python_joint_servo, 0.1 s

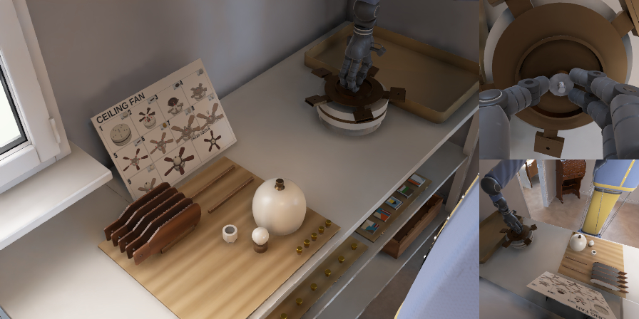R joints 82 60 -96 65 -76 4 6, 802 -698 941, 0 4 -100, 0 100 4, 24, tips 0 -24 177, 15 23 178, -15 24 178. Torso joints 848. Base. Camera -21 677 1996, 53 -53 -66, -72 -69 -3
arm.servo_j([1.431, 1.041, -1.679, 1.135, -1.327, 0.065, 0.102])
arm.gripper.move(0.024)
arm.move_thumb(0.000, -0.024, 0.177)
arm.move_index(0.015, 0.023, 0.178)
arm.move_middle(-0.015, 0.024, 0.178)
torso.move(0.848)
base.move(0.000, 0.000, 0.000)

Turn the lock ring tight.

arm.servo_j([1.399, 1.048, -1.626, 1.141, -1.330, 0.041, 0.511])
arm.gripper.move(0.009)
arm.move_thumb(0.000, -0.009, 0.172)
arm.move_index(0.015, 0.014, 0.175)
arm.move_middle(-0.015, 0.011, 0.174)
